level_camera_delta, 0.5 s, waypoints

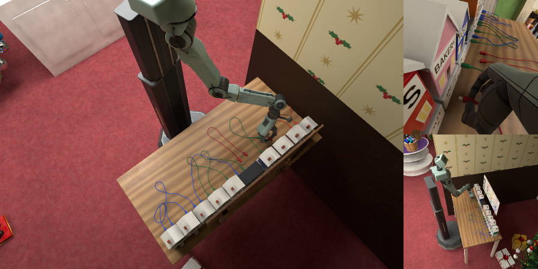R 354 1461 565, 34 91 -23, -85 19 -49, 1, tips 23 41 129, 26 68 131, 8 55 75, -13 52 67. Base. Camera 1485, -4 92 38, 100 4 0

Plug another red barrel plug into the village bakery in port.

R507499490508496494499t501508496i501492495m500500500r500500500 B500500500
